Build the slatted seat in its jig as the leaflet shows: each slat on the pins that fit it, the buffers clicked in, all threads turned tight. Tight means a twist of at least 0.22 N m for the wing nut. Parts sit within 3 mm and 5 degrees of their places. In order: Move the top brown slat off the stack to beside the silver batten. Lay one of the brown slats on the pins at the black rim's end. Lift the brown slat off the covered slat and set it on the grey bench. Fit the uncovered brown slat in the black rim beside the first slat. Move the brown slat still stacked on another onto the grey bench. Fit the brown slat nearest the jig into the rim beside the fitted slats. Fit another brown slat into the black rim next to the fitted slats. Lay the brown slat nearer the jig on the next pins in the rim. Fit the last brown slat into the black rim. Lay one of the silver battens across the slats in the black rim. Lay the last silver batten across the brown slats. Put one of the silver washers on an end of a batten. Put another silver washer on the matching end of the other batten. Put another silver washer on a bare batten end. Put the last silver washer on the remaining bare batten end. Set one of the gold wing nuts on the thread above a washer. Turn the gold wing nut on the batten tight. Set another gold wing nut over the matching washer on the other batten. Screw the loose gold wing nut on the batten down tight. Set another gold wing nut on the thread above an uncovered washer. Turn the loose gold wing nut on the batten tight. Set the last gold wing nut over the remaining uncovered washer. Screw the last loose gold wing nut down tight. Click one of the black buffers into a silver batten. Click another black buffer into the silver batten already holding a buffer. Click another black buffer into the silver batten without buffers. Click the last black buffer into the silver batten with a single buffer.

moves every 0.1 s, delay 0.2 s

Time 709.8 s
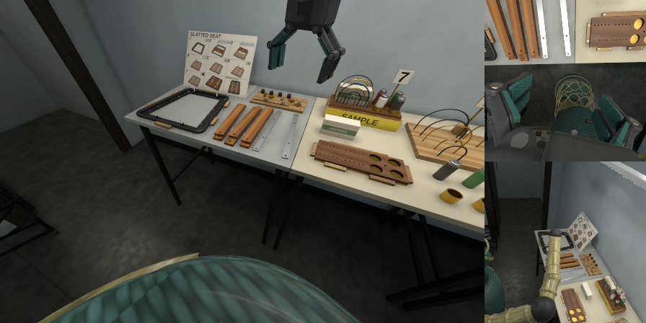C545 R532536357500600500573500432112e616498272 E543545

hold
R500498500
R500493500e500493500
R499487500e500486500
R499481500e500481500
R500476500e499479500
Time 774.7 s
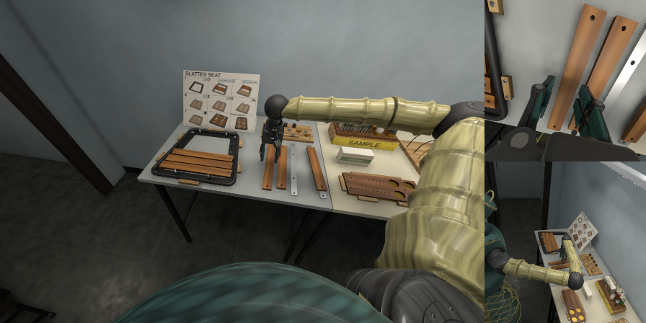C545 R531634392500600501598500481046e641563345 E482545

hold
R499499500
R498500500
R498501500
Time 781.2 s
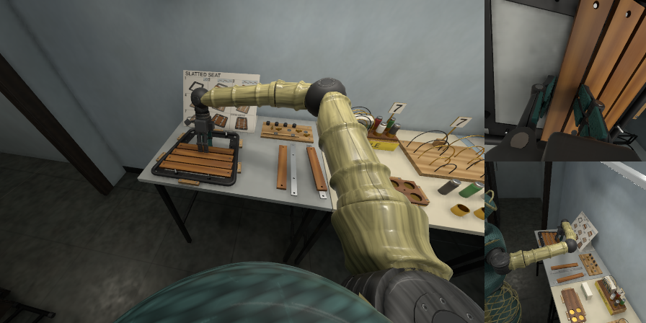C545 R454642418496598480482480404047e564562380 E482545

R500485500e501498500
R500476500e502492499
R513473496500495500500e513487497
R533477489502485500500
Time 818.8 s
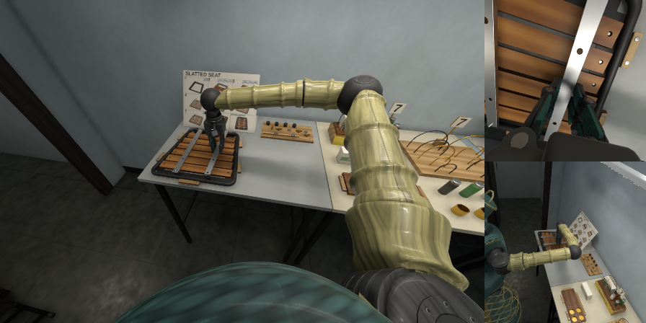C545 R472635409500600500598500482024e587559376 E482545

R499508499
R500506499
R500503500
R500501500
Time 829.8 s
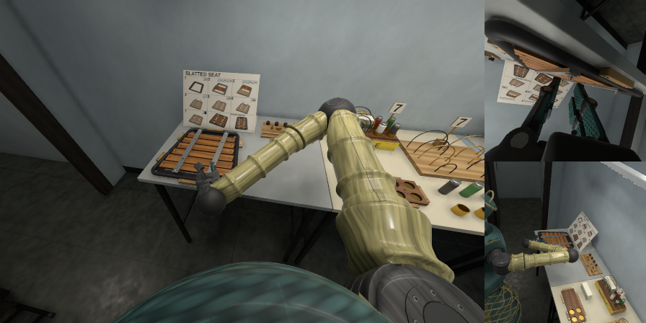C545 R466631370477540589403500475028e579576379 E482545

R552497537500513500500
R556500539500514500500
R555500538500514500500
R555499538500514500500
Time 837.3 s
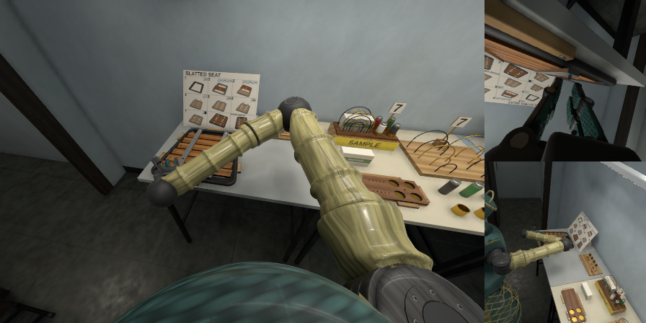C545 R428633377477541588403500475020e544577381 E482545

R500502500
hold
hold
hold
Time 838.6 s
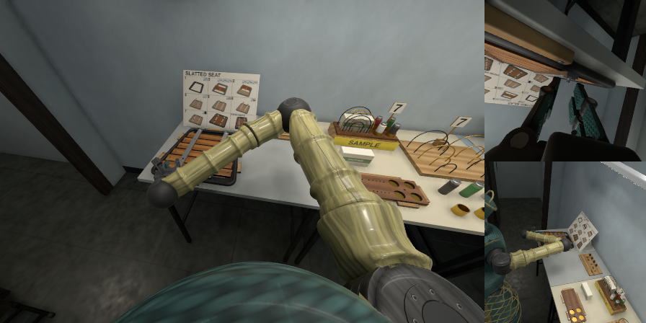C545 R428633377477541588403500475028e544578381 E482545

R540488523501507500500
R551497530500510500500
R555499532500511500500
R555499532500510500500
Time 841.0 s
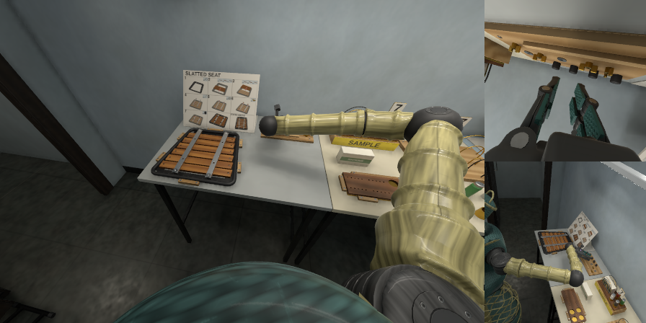C545 R558627452548541578415500553031e633571353 E482545

R505504503501500500500
hold
hold
hold
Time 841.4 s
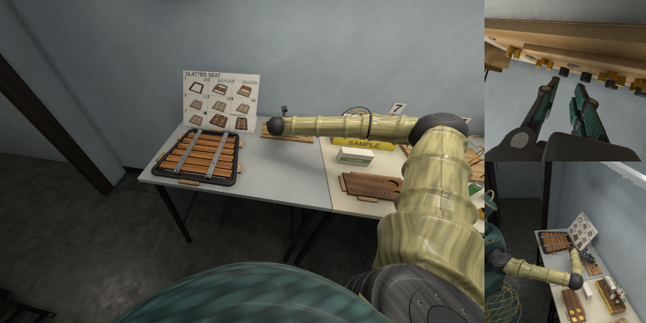C545 R566632456549540577416500554031e636574350 E482545

R499508500
R499515500
R499515499
R499510499
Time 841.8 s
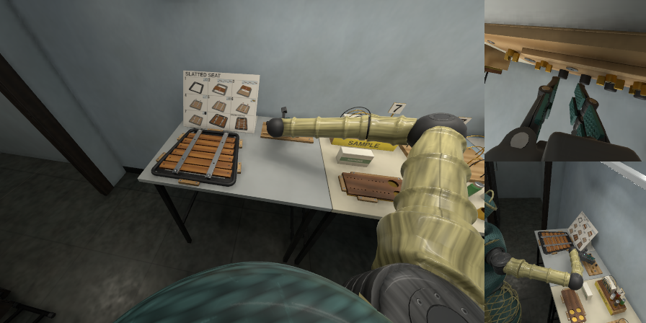C545 R566634457549540577416500554031e636575351 E482545

R499505499
R499502500
R500501500
R500501500499500500486
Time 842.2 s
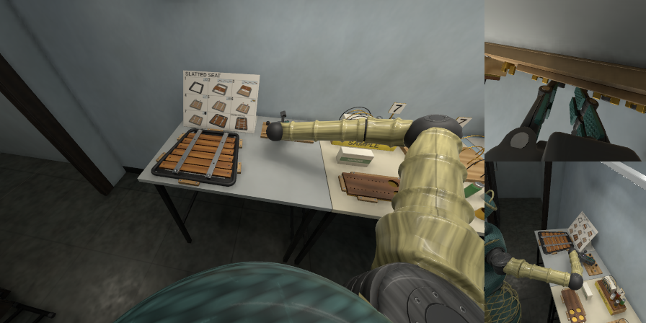C545 R566638456549540577416500554031e635576352 E482545

hold
hold
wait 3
R500496500
R500489500
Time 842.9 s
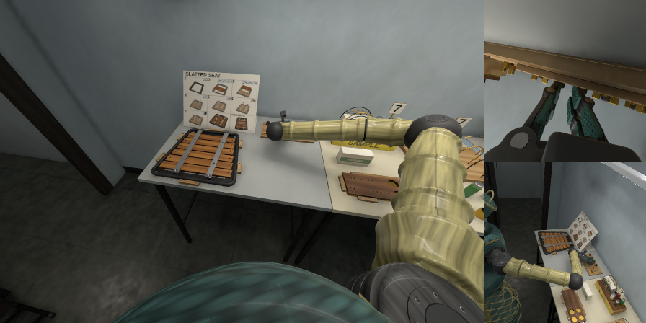C545 R566638456549541577416500554020e635576352 E482545

R498477499
R492469497
R472474491500499500500
R450484486500498500500
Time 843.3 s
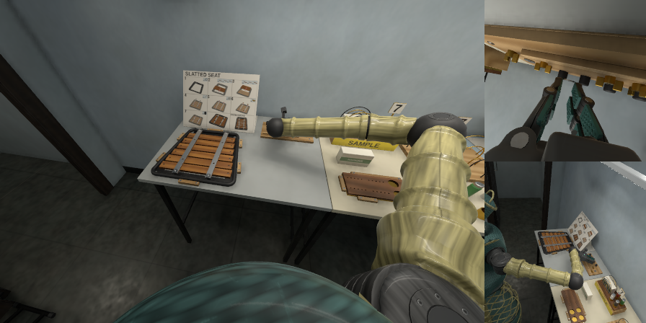C545 R565631456549541577415500553020e635574351 E482545

R438493483500498499500
R436497482500498500500e463501526
R436499483500497500500
R435500486500497500500
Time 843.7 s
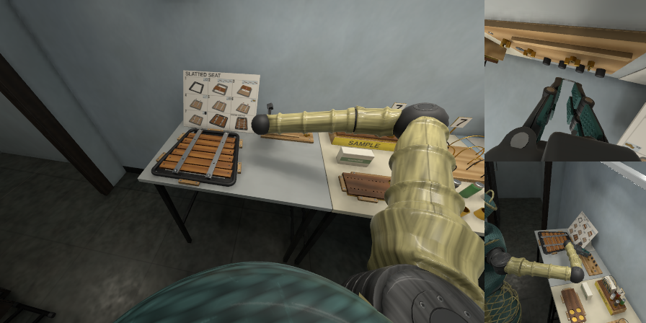C545 R544625450547541579414500551020e627571358 E482545

R432500490500497500500
R432500493500497500500
R433500497500497500500
R434501500500496500500e445507519
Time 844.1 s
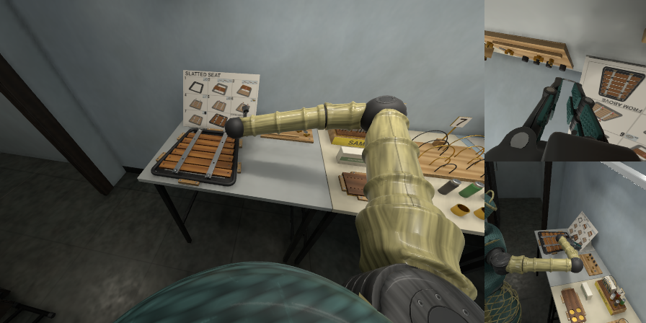C545 R515625444543541581412500547020e607571369 E482545

R439505501e450510515
R448510501501498500500e452510512
R461512501e464507509
R473511501
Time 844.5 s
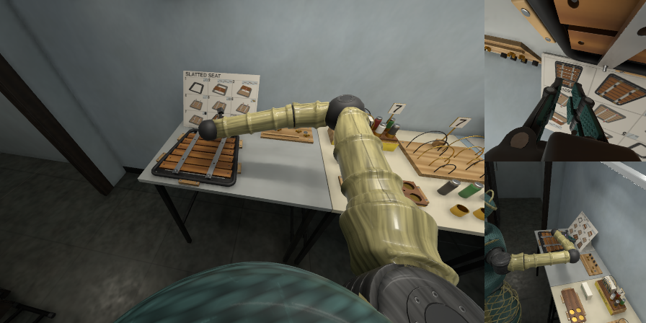C545 R488627444540541582410500544020e583574378 E482545

R487507500
hold
hold
R500500500
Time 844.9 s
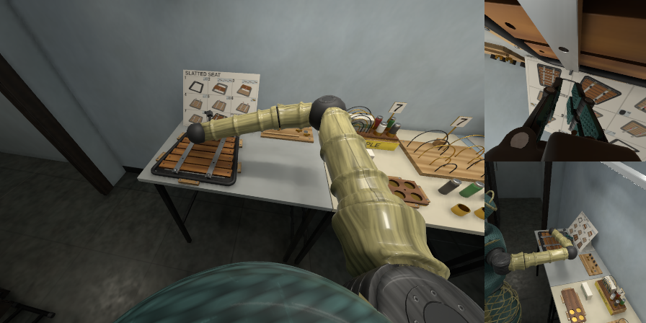C545 R478630445540540583410500543020e570576380 E482545

hold
hold
R500503500
R500507500
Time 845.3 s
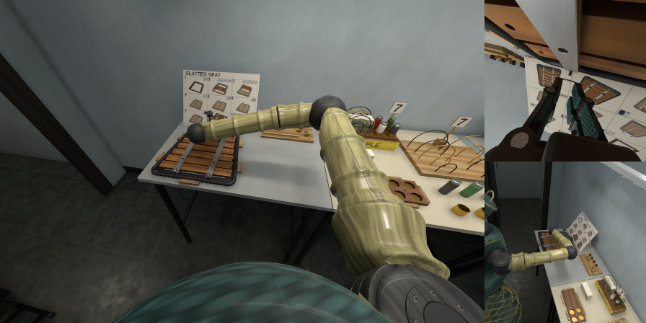C545 R478630445539540583410500543020e570576380 E482545

R501508500
R501505500
R500504499
R499503500
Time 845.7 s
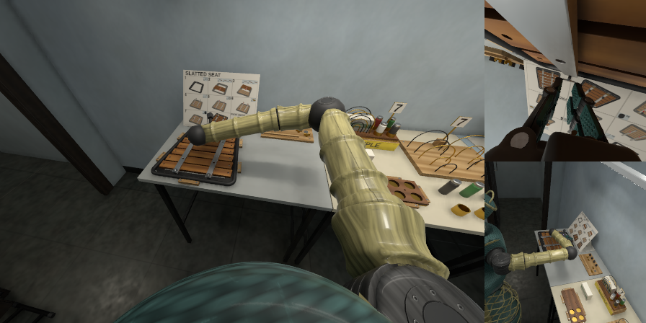C545 R478633445539540583410500543020e570577380 E482545

R499502500
hold
hold
R500500499500500500510
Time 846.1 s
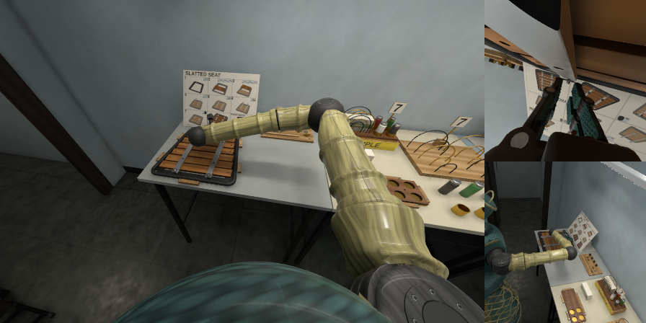C545 R478634445539540583410500543020e570578380 E482545

R500500499500500500508
hold
hold
R500497500
R500493500
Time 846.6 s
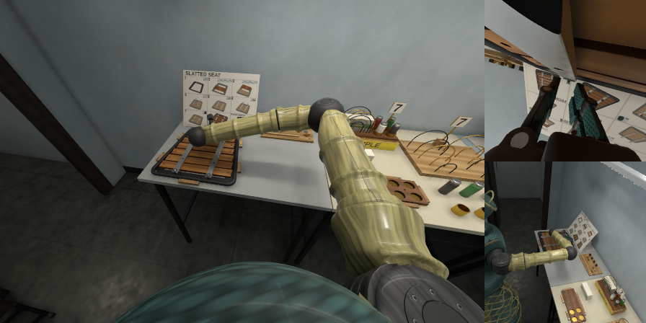C545 R478634445539540583410500543028e570578380 E482545

R503485500
R509477500499499500500
R523477499498497501500
R542487498497495502500
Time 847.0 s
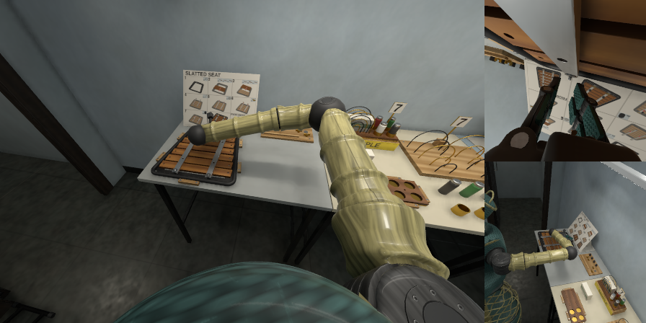C545 R478631445539540583410500543028e571576380 E482545

R556495499496493502500
R562499498496492502500
R562500499495491501500
R561500501495491501500
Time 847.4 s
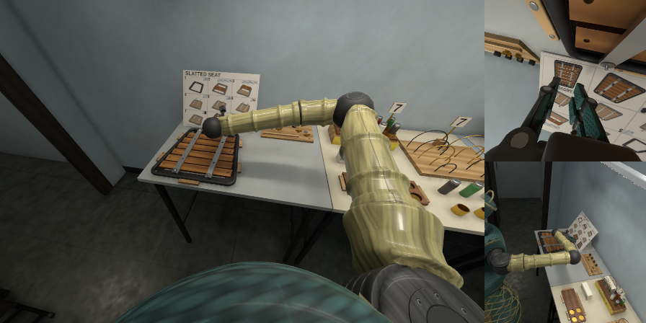C545 R495625444533544583407500537028e591571375 E482545

R561501503495492501500e568502462
R561500504495492501500
R562500506495492501500
R562500507495492501500
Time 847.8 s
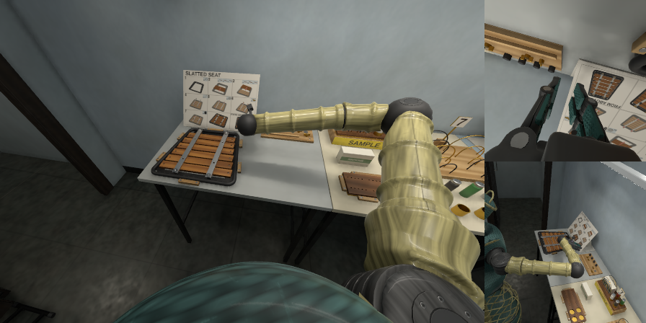C545 R522625445521551584403500524028e622570361 E482545

R561500508495492501500
R560500508495491501500
R559500509495491500500
R559500509495492500500
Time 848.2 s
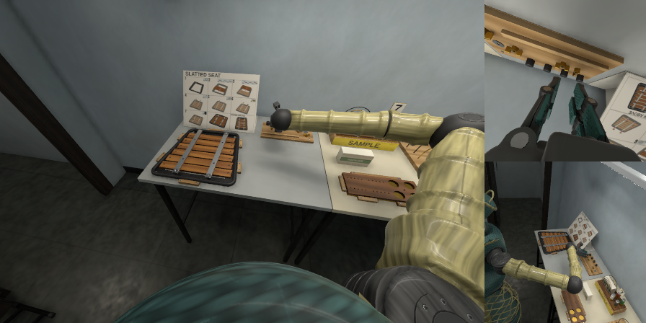C545 R549626448510557581401500512028e646570341 E482545

R556503508496493500500
R550508507497495500500
R540511506498497500500
R529511504
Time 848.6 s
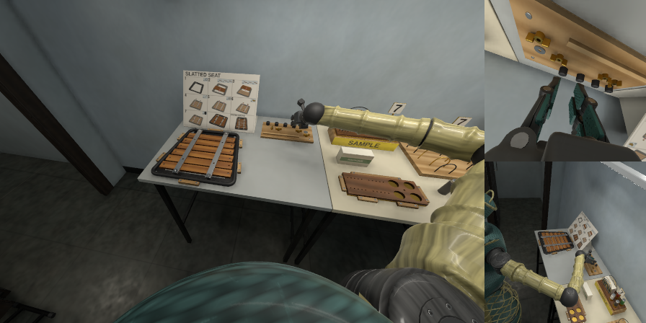C545 R575627452500563578400500499028e660572323 E482545

R517508502
R506503500
hold
hold
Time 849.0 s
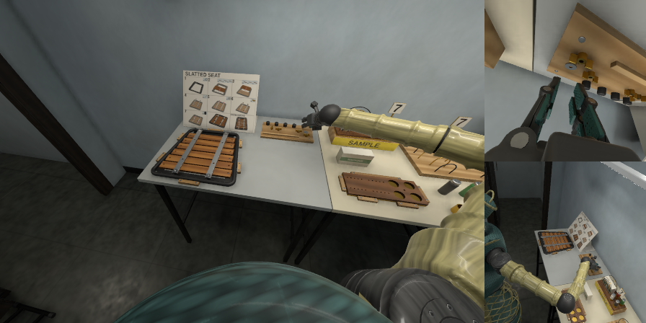C545 R588631454497564576400500496028e664574317 E482545

hold
hold
R500505500500500500480
R500511500
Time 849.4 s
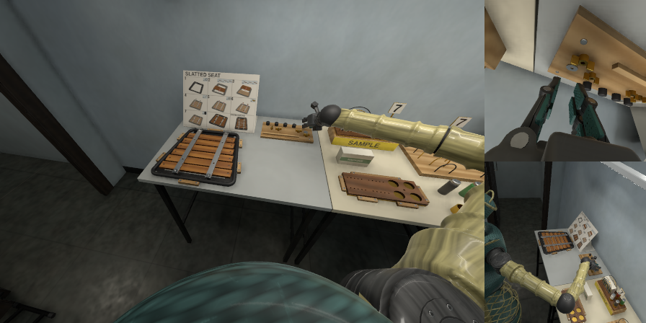C545 R589631454498564576400500497028e664574317 E482545

R499511500
R499508500e501505501
R499506499
R500506499
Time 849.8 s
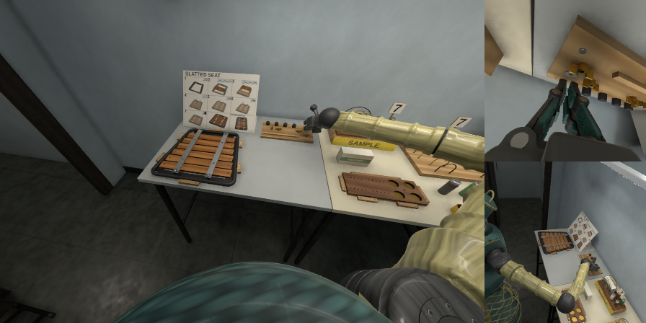C545 R589635454497565576400500497007e664574317 E482545

R499503500
R499502500
R500501502
R502501504
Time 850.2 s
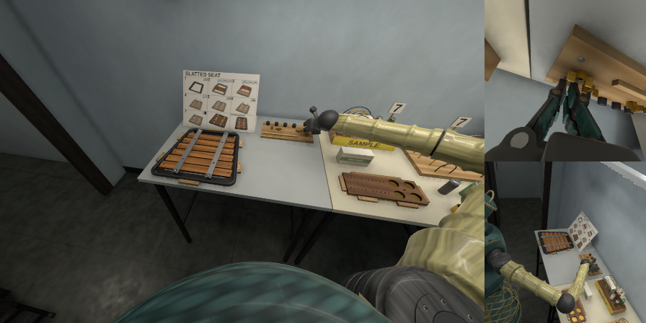C545 R589637454498564576400500497006e664575317 E482545

R503501506
R503501507
R503501507
R502501506
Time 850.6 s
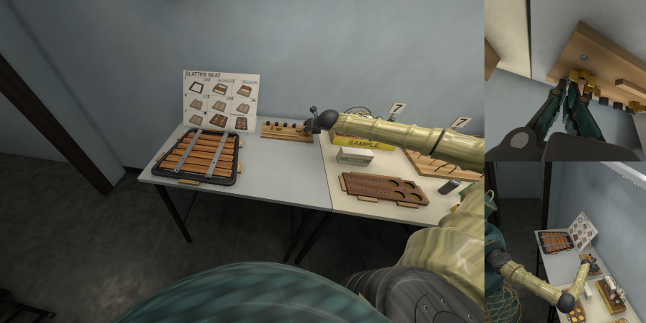C545 R589637456497564576400500497007e664575318 E482545

R502501506
R503501506
hold
hold
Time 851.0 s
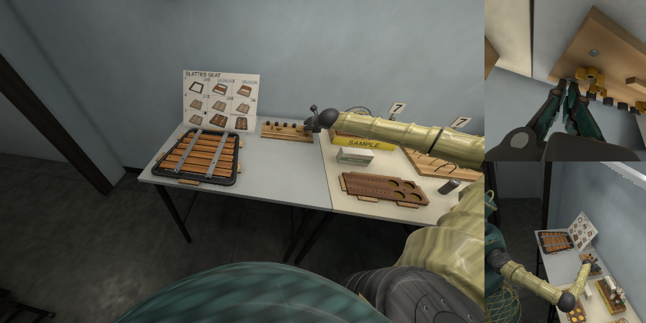C545 R591637458497564576400500496007e663575319 E482545

R500498500
R500495500
hold
R499497500
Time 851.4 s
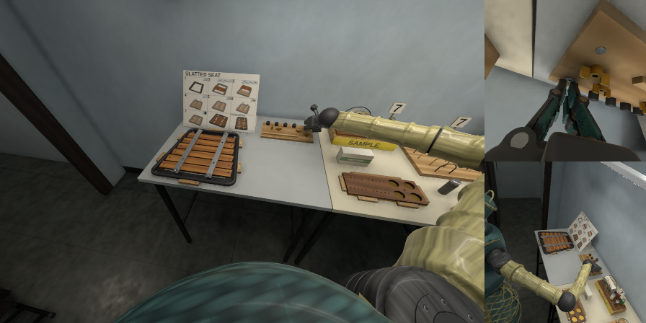C545 R591637459497565576400500497007e663575320 E482545

hold
hold
R500493499
R500488499502500500509
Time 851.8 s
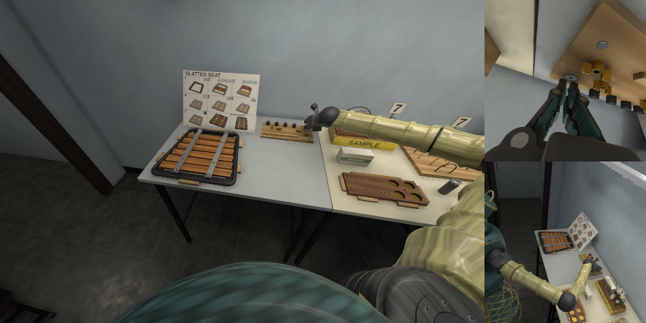C545 R591636459497564576400500497007e663575320 E482545

R499488497507499500500
R499491496513499501520
R500494496517499501500
R500498496518498501500
